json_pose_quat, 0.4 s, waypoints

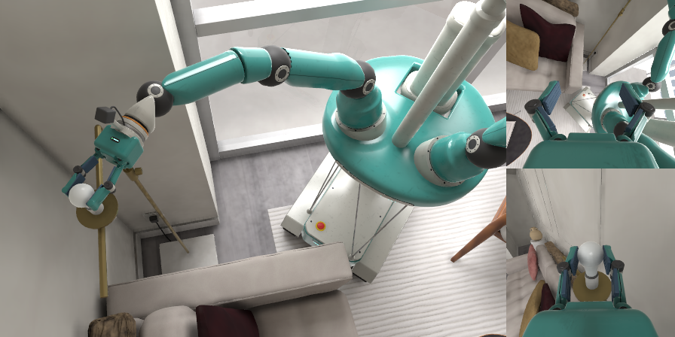R 769 -431 1394, 99 13 4, 13 -99 0, 40. L 366 289 1335, 36 -72 -60, -67 -64 37, 96. Camera 800 -40 2063, -33 -23 -91, -56 83 -1
{"right": {"position": [0.769, -0.431, 1.394], "rotation": [0.049, -0.690, -0.044, -0.721], "gripper": 0.040}, "left": {"position": [0.366, 0.289, 1.335], "rotation": [0.322, 0.850, -0.274, 0.314], "gripper": 0.096}}

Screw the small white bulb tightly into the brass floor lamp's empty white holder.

{"right": {"position": [0.770, -0.431, 1.396], "rotation": [-0.045, -0.689, 0.042, -0.722], "gripper": 0.031}}
